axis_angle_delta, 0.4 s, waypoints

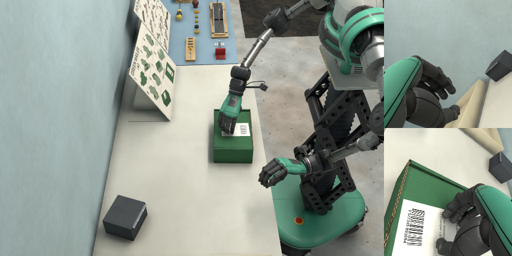R 429 110 897, 5 1 -100, 35 94 2, 32, tips 12 24 124, 21 70 125, 4 70 125, -12 71 121, -27 73 109. L 341 446 957, 71 39 -59, -65 4 -76, 16, tips 15 -31 124, 21 -62 125, 4 -62 125, -12 -63 121, -28 -65 109. Base. Camera 543 1354 2085, 3 -72 -69, -100 -1 -4

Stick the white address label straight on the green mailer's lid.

right position: -1.5 0.0 1.1; rotation: 0.02 1.00 0.03 0.3; gripper: 3.2; thumb: 0.3 -0.1 0.0; index: 0.0 -0.1 0.0; middle: 0.0 -0.1 0.0; little: 0.0 0.1 0.0
left position: 0.1 0.0 -0.1; rotation: -0.48 0.88 -0.04 0.1; gripper: 1.7; thumb: 0.0 0.1 0.0; index: 0.0 0.0 0.1; middle: 0.0 0.0 0.0; ring: 0.0 0.0 0.0; little: 0.0 0.0 0.0
base: 0.0 0.0 0.0
